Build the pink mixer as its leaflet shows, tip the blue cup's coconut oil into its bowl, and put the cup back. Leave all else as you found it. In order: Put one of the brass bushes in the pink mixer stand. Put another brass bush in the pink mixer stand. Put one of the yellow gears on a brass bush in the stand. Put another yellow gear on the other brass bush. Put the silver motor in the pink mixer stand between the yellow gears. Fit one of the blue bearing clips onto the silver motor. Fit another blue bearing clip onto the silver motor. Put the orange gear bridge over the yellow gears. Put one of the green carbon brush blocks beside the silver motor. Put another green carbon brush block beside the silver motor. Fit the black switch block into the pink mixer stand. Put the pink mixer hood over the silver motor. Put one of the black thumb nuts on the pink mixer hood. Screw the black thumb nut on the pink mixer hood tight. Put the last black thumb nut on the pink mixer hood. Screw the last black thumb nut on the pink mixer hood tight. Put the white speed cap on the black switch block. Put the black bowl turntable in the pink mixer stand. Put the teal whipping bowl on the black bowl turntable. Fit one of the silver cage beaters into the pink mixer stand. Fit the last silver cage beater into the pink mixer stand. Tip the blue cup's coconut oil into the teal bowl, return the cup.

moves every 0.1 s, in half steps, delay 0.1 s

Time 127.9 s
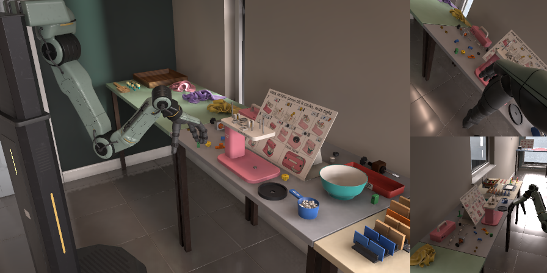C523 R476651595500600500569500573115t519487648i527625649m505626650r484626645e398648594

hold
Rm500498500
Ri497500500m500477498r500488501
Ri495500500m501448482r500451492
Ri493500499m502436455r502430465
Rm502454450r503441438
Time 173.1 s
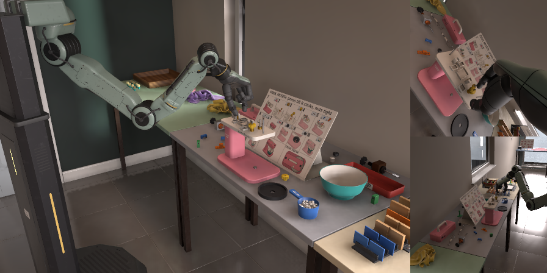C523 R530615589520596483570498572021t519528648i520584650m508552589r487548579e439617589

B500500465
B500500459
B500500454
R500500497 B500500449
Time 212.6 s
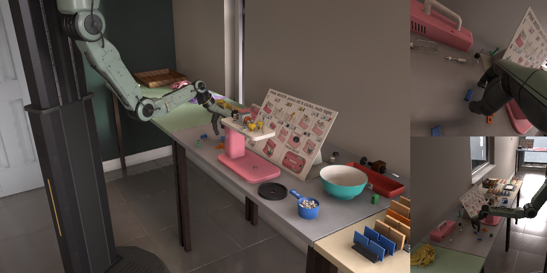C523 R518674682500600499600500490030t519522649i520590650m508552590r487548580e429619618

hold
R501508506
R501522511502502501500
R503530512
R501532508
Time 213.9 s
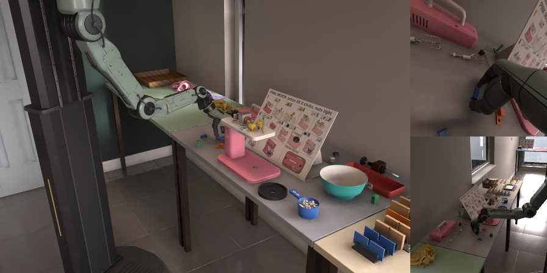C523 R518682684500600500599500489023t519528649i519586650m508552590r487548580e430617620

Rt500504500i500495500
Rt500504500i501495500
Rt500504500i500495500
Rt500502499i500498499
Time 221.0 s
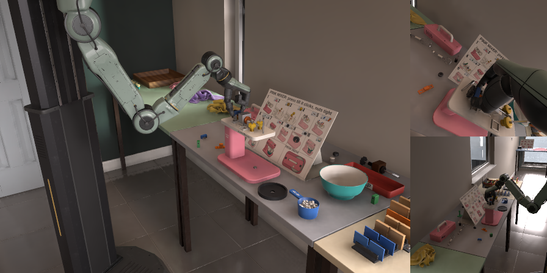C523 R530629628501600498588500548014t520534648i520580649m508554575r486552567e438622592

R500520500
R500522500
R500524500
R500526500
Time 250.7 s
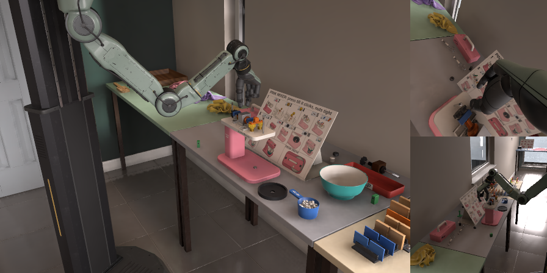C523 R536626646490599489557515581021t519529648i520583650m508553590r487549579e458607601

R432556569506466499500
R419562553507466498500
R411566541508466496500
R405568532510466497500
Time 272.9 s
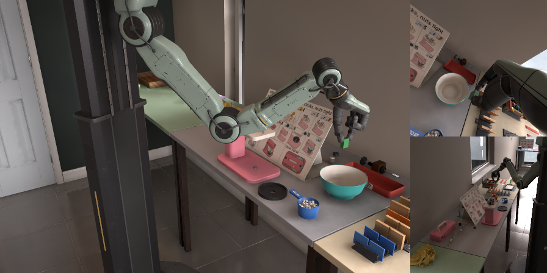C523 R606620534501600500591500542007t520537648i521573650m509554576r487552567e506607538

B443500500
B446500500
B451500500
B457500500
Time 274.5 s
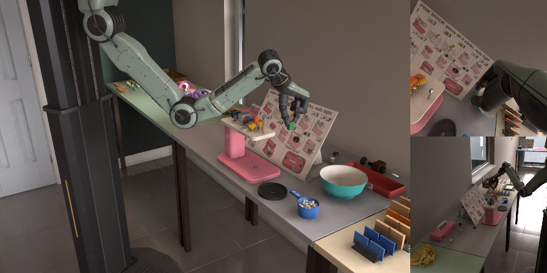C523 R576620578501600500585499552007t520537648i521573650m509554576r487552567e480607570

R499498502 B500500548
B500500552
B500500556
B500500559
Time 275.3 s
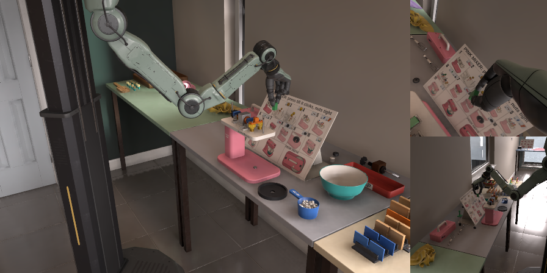C523 R569620641501600500562500578007t520537648i521573650m509554576r487552567e481607600

B500500568
B500500568
B500500567
B500500566
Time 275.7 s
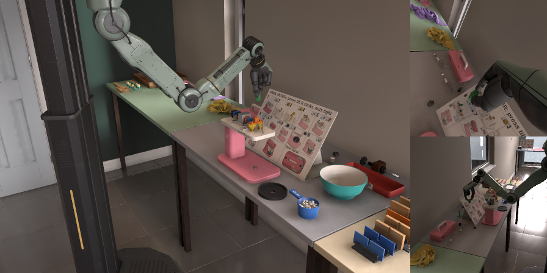C523 R554620675501600500544500590007t520537648i521573650m509554576r487552567e477607618

B500500564
B500500562
B500500559
B500500556
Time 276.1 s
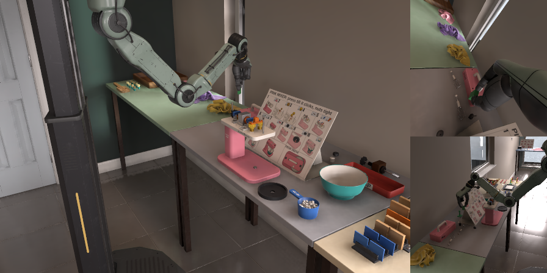C523 R533620704501600500526500597007t520537648i521573650m509554576r487552567e469607632

B500500552
B500500547
B500500543
R501500498 B500500537
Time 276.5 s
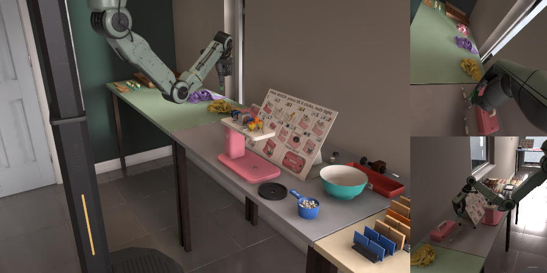C523 R513620724501600500510500599007t520537648i521573650m509554576r487552567e462607643

B500500532
B500500527
R501498498 B500500521
B500500515
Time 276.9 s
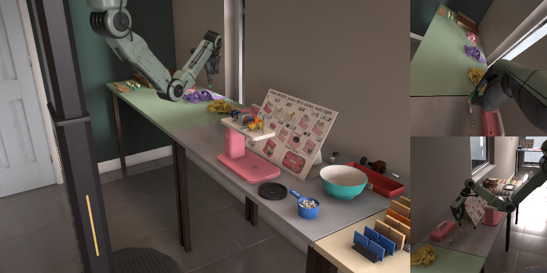C523 R500620735501600500501500600007t520537648i521573650m509554576r487552567e457607648

R504500498 B500500509
hold
hold
R512502484500504500500t501515495i503484495
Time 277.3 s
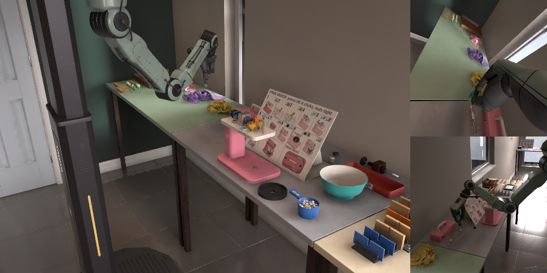C523 R497620737501600500499500600007t520537648i521573650m509554576r487552567e456607649

R525502466503510500500
R532500447503514500500
R536496429503518500500
R535490411503522500500
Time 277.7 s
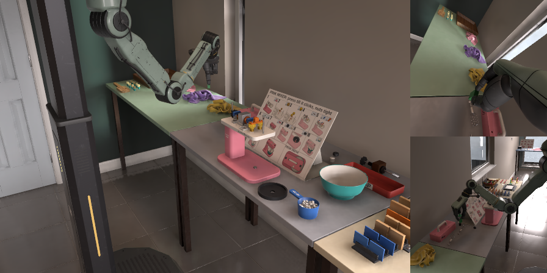C523 R503620728501600502507498600007t519537648i522573650m508554576r487552567e457611642

R532484395501526498500
R528480387502528497500
R524480386504528498500
R521480387504528498500
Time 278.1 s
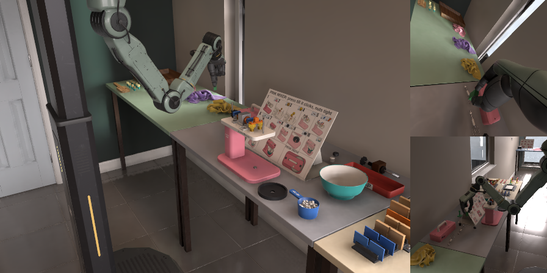C523 R510616704503600505527494596007t519537648i522573650m508554576r487552567e454618628

R521480387502528497500
R521480387502530497500
R523480385502530497500
R523480385504528495500
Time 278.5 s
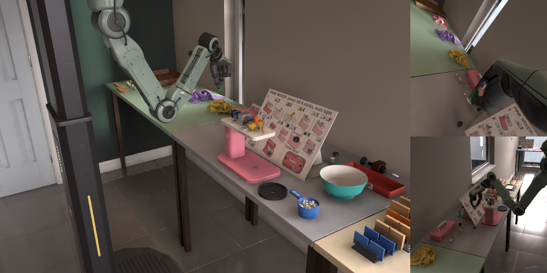C523 R515612679507599509548489587007t519537648i522573650m508554576r487552567e451623616

R521482384504528495500
R521484384504530495500
R521486384502532497500
R518490387502532497500
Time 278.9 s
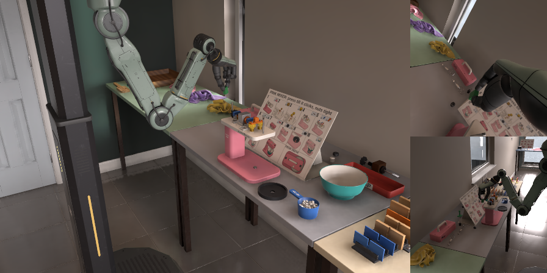C523 R520608653513599511566483574007t519537648i522573650m508554576r487552567e447626606

R516498390501530498500t503515496
R516506403502526501500
R514516419500524503500
R513530439499520502500
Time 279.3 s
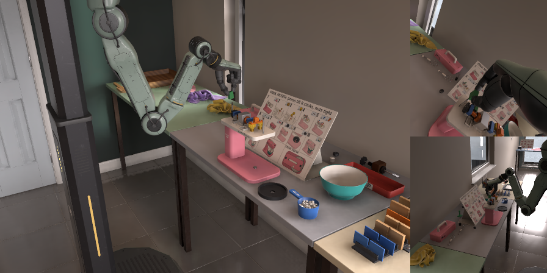C523 R524608630516598511580481557008t520537648i522573650m508554576r487552567e443627599

R511542455499514502500
R509554469499508502500
R507558482500506500500
R505550491
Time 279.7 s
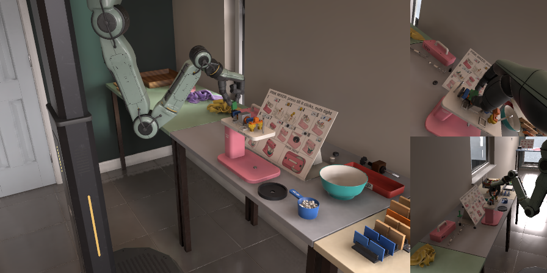C523 R526618621515598510585482549008t520537648i522573650m508554576r487552567e434630597

R501534496
R500518500
hold
hold
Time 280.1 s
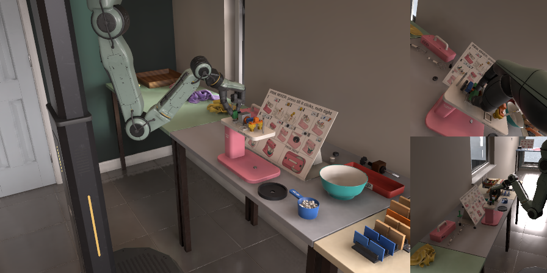C523 R527625620516598509586482549008t520537648i522573650m508554576r487552567e430630597

hold
R500500500500502500500
R500502500501504498500
R498504499502506497500
R498504499502506497500
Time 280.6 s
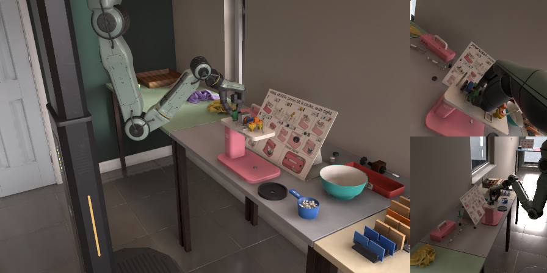C523 R527625620517598510586481547008t520537648i522573650m508554576r487552567e428631597

R500504500501506498500
R500504500
R500504500
R500506500
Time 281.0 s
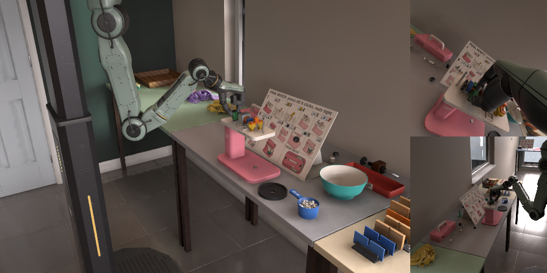C523 R527626620518598510588480543008t520537648i522573650m508554576r487552567e426631597

R500506500
R498504499t503516495i501486495
R498504499
hold
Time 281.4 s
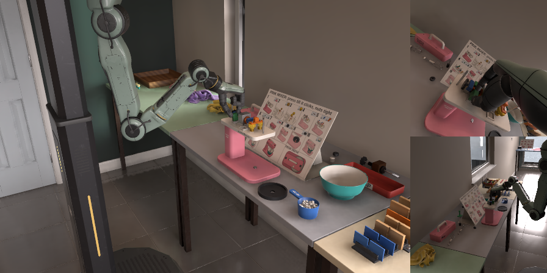C523 R526627620518598510588480544008t520537648i521573650m509554576r487552567e425631597

R498502499
R498504499
hold
R499502502
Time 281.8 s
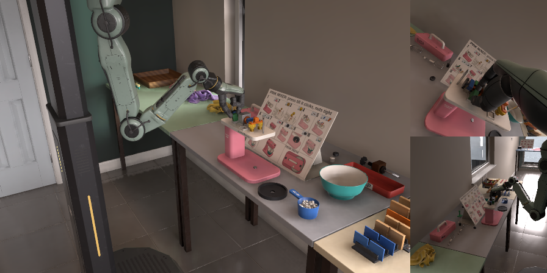C523 R526628620518598510588479543007t521538648i521573650m509554576r487552567e424631597

hold
hold
Rt502511497i502489497
Rt501504499i501496499
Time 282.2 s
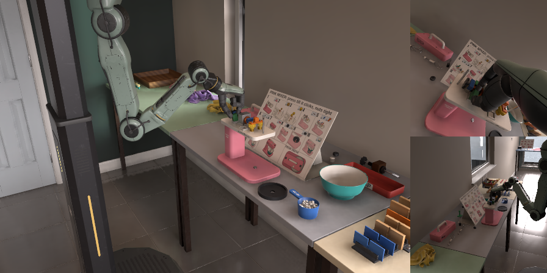C523 R526628620518598510588479543007t521538648i521573650m509554576r487552567e424631597

Rt500499500i500501500
hold
hold
Rt500499500i499501500
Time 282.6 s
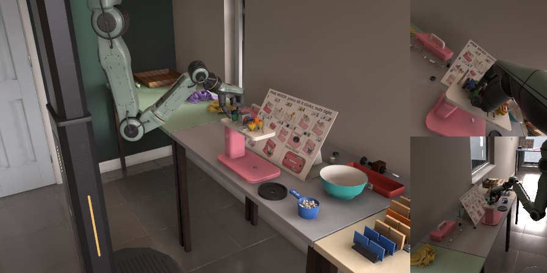C523 R526628620518598510588479543010t520535648i521575650m509554576r487552567e424631597

Rt500497500i499503500
Ri499504500
Ri499504500
Rt500501500i499504500
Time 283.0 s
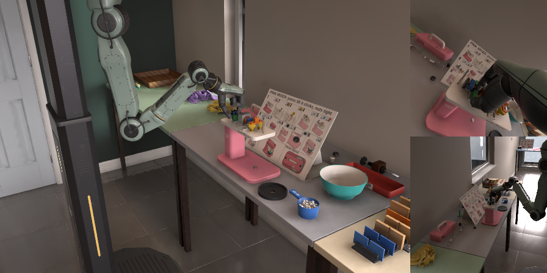C523 R526628620518598510588480543014t520533648i521576650m509554576r487552567e424631597

hold
hold
hold
hold
R504498501i500499500
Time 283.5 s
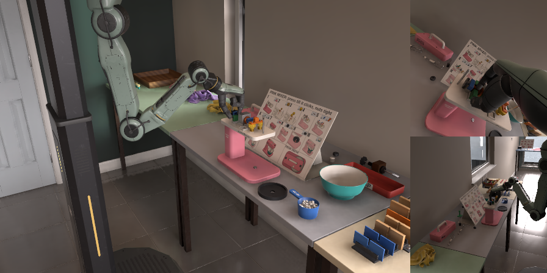C523 R526628620518598510588480543014t520534648i520580650m509554576r487552567e424631597

R508494503
R506490505t500499500m500499505r500498504
R503484502i500501500m500499507r500497507
R502480501t499499500i500501500m500497506r500497509
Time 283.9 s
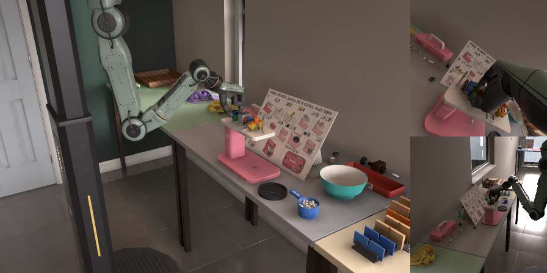C523 R527626621518598510588480543014t520533648i520579650m509553580r487550571e427631597

R500480500m500497505r500498507
R500486500m499498505r500500505
Rm499500503r500500503
Rm500501502r500500502
